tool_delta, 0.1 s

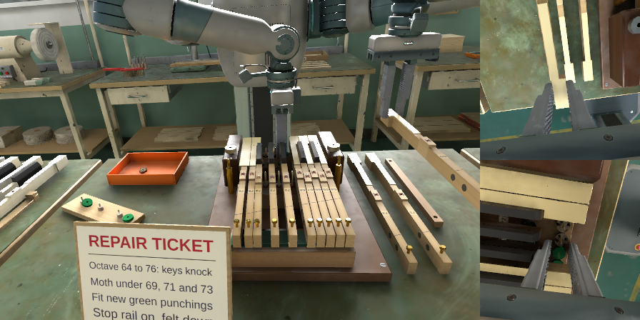R 83 337 705, 0 100 0, 7 0 100, 28. L 335 242 678, -1 100 0, -100 -1 7, 22. Camera 372, -3 45 89, 100 7 0

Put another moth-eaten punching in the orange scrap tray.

R515500501500500500500 L500500499500501500478
